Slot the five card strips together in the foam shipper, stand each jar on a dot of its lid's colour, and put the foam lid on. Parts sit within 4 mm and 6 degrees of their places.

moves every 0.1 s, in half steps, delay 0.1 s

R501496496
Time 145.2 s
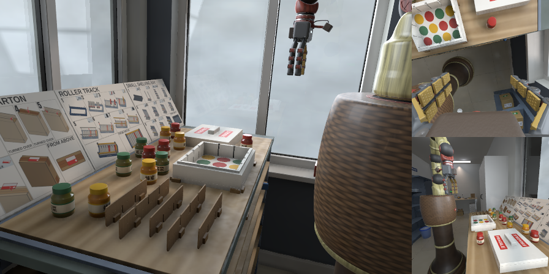C514 R586505526500600500546500589132e601367448

B501497500
B502488500
B504477500
B506466500
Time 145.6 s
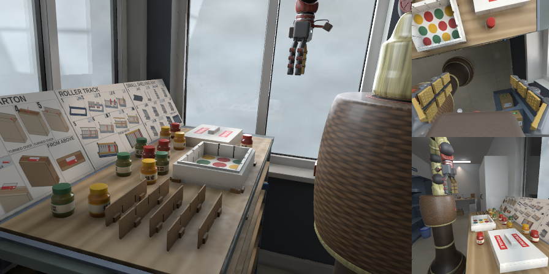C514 R586504528500600501546499589132e601367450

B507457500
B508449500
B510444500
R502496498 B510442500
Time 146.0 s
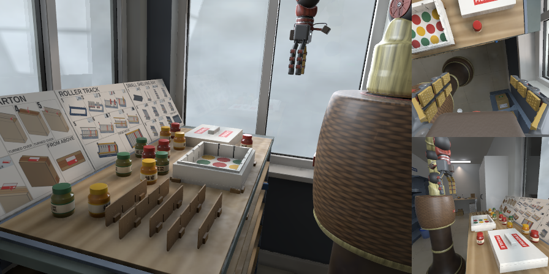C514 R593505548500600500546500589132e607368467

B510442500
B509444500
B509449500
B507457500
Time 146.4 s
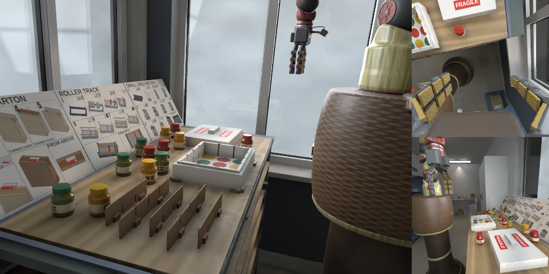C514 R600505571500600500546500589132e614367490

B506467500
B504478500
B502489500
hold
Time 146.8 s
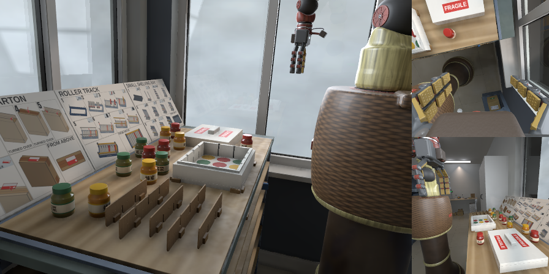C514 R604505583500600500546500589132e619367503

hold
hold
hold
R489502481500502500460
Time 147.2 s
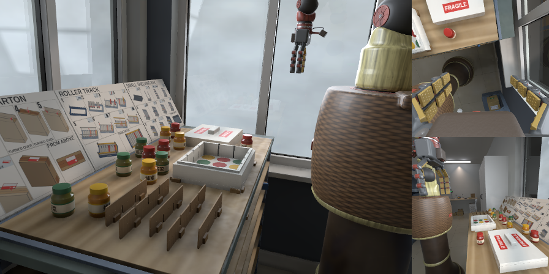C514 R604504582500600500546500589132e619367505

R473504453500506500460
R455506419500510500460
R442510399500514500500
R434512388500518500500
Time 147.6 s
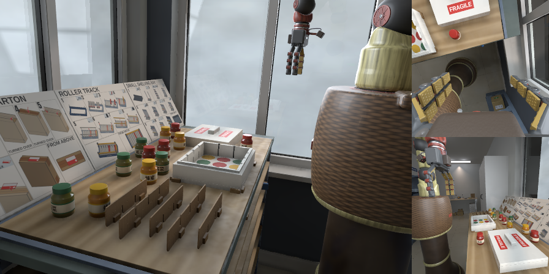C514 R597507572500600500551500586130e617366499

R434514388500520502460
R435516390498522502460
R435516390496524503460
R434514388496526503460
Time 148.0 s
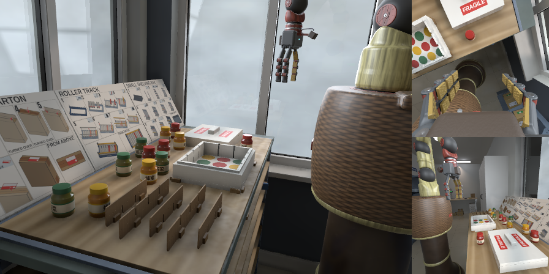C514 R584510551501600502562498578103e614363487

R432514388498526502460
R432514386498528502460
R432516386498528502460
R434514386498530502460
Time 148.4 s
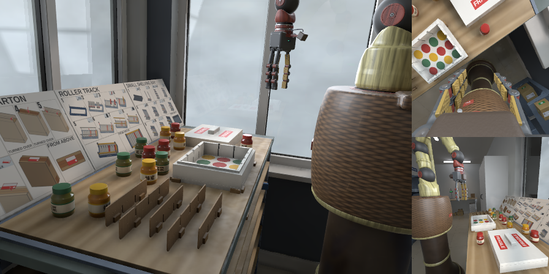C514 R568514525501600501578498562062e610362478

R434514388496530503465
R434516388496530503500
R433516390497532505500
R433516390497532505500
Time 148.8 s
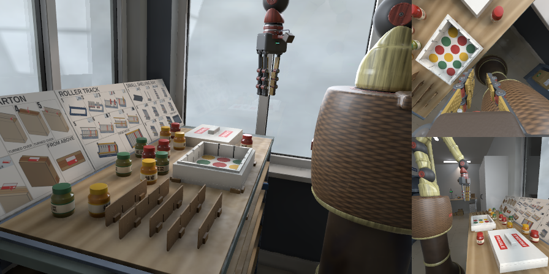C514 R553518501502600502590498544026e605362472

R435516390496532503500
R434516388496532503500
R432514388496532503500
R433514390496530503500
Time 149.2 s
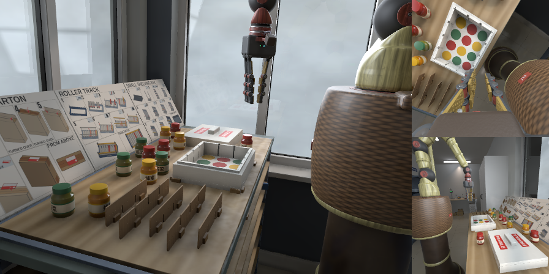C514 R539522478501600502598498521022e596365466

R433514390496530503500
R433516390496530503500
R435516390496528503500
R435514390496526503500
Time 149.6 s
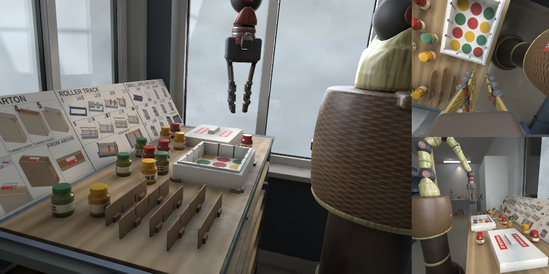C514 R524525454501600501600499500022e584369457

R433514390496526503500
R433514390496524503500
R433516390498522502500
R435520394498520502500
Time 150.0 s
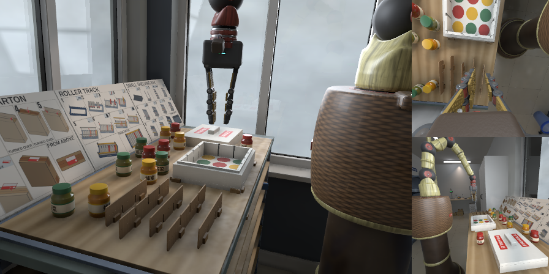C514 R509529431501600501598499482022e572376446

R438528399496518503500
R443540409496514503500
R453552420498508502500
R466568442498504502500
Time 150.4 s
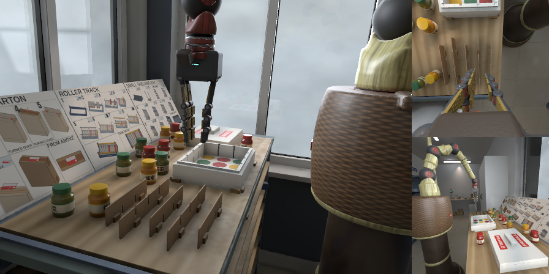C514 R498535412501600501596499471022e561386434

R479580465
R492586485
R497582496
R502568502
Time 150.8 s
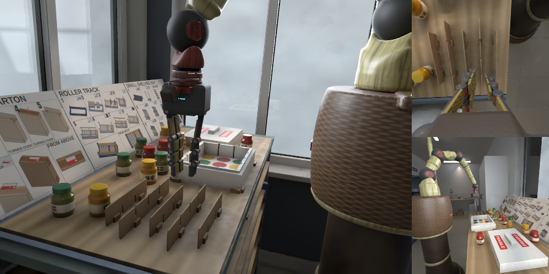C514 R492552403501600501595499469022e551399427

R502548502
R502522502
hold
hold
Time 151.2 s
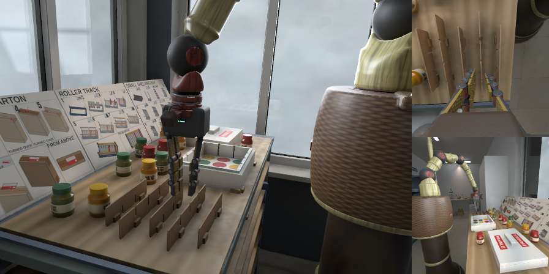C514 R492563403501600500595500470022e547407425

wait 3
R502496502
hold
R504494501
hold
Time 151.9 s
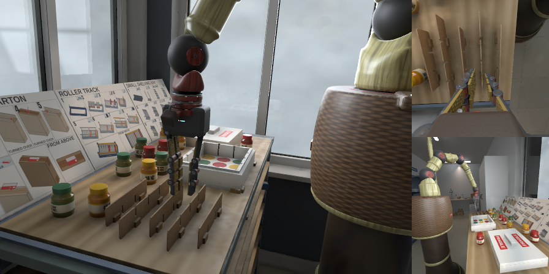C514 R492563403500600500595500470022e547407425

hold
hold
R504520501
R506544501500500500492
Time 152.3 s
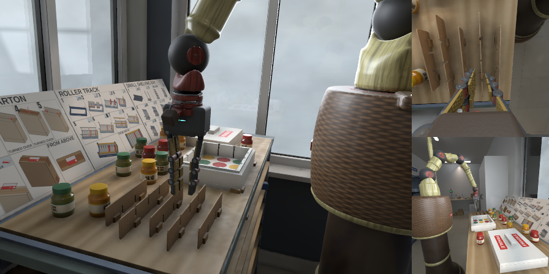C514 R492563403500600500595500470022e547406425

R508558503500498500500
R508556501
R506548501
R504534501
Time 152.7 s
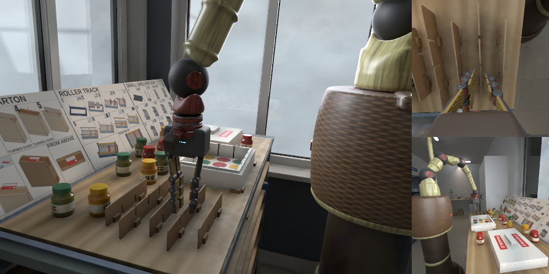C514 R493576403501600500596499470021e543415424

R504518501498500502481
hold
R502498502
hold
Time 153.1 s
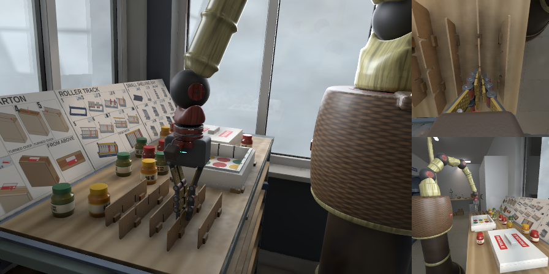C514 R493580404500600500596500470003e541419423

hold
hold
R502470500500500500500
R502442500
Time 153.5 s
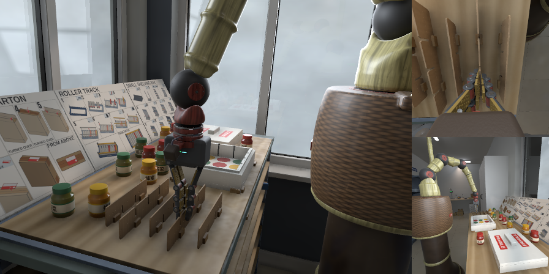C514 R493580404500600500595500470002e541419423

R502414502
R507406505
R509412519
R516430540
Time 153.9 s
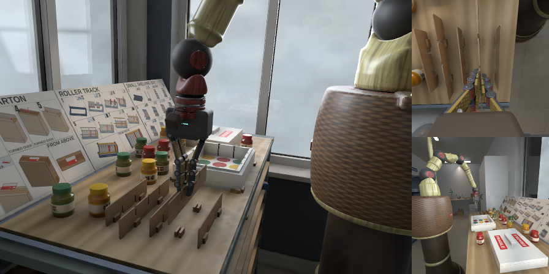C514 R494562404499600499596501470002e547407425

R526456569
R533474590
R538488604
R538494604
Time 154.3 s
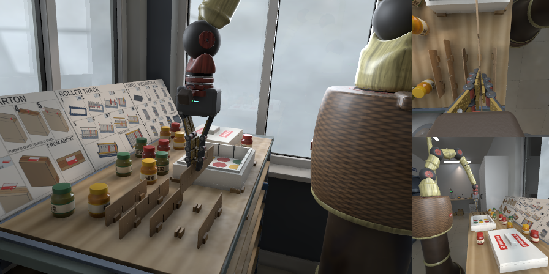C514 R499554420499600499595500470002e552397434

R540498603
R538496604
R538498604502502500500
R538498604
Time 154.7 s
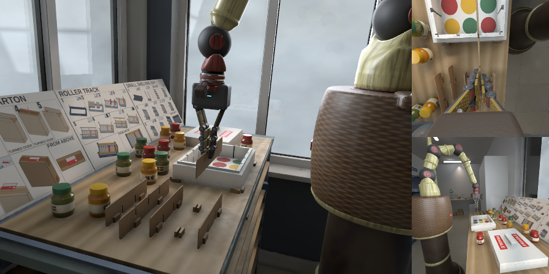C514 R507554442500600499595500470002e555393447

R539496606
R539496606
R539498606
R538500604
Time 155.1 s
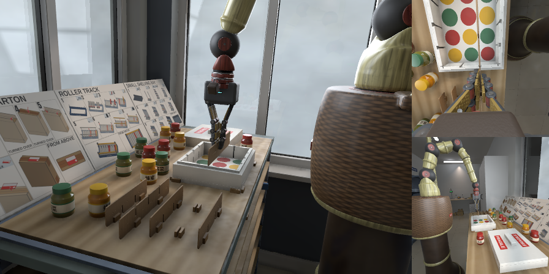C514 R514554464500600499595500469002e558390461

R538508600
R535518592
R525526565
R515528534
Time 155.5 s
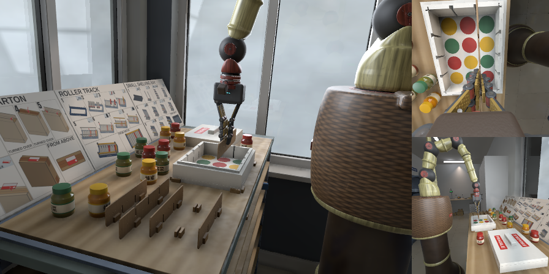C514 R521557484500600499595500469002e560391474

R506520511
hold
hold
R504496501
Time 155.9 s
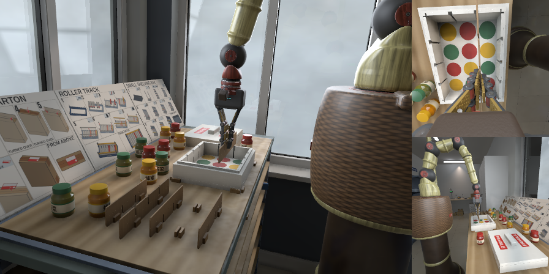C514 R522561487500600500595500469002e558394477

hold
hold
R498504502
R496510501500498500500
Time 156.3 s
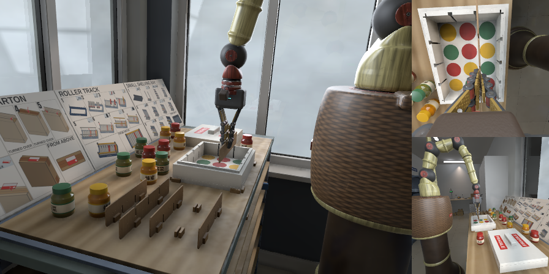C514 R522561487500600500595500469002e558394477

R498514500
R500514500
R502516502
R504520501
